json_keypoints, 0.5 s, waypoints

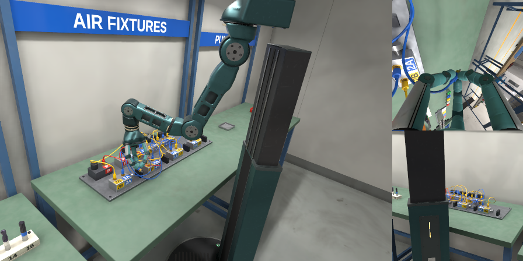R 402 34 150, -30 55 -78, -29 72 63, 8, tips 0 -14 153, 8 5 150, -13 7 152. Base. Camera 277 910 730, -10 -91 -41, -99 5 12
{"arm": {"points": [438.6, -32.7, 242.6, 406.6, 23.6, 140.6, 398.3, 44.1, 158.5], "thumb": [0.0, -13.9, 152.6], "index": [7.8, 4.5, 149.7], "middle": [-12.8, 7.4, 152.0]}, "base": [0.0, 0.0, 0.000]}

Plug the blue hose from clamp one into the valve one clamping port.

{"arm": {"points": [454.3, -19.0, 234.0, 424.7, -15.8, 117.3, 415.7, 1.5, 121.8], "thumb": [0.0, -11.0, 150.3], "index": [7.3, 3.8, 149.6], "middle": [-7.1, 4.6, 149.4]}, "base": [0.1, 0.0, 0.000]}
